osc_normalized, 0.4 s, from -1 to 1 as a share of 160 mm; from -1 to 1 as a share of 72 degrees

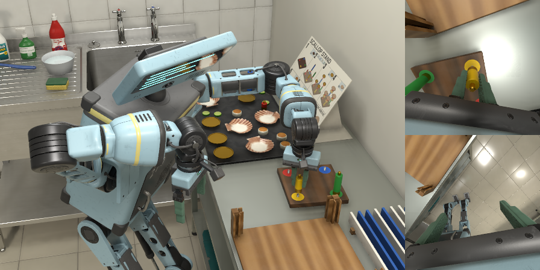R 333 -275 1190, 0 0 -100, 0 -100 0, 110. L 505 177 983, 0 0 -100, -100 -8 0, 23. Base. Camera 807 -1209 2092, -35 76 -55, 91 42 -1

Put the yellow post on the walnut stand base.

[0.000, 0.000, 0.000, 0.000, 0.000, 0.000, -1.00, 0.002, 0.002, -0.048, 0.000, 0.000, 0.000, 0.76, 0.000, 0.000, 0.000]
